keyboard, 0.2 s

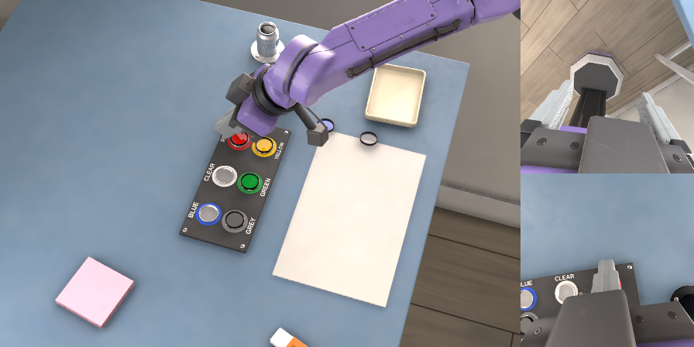R -60 1048 770, -53 83 18, 31 -1 95, 0. L 360 905 367, 0 100 0, -36 0 93, 94. Camera 1077, -1 84 55, 100 1 0

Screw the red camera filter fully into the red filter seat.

R> d7 f1 w10
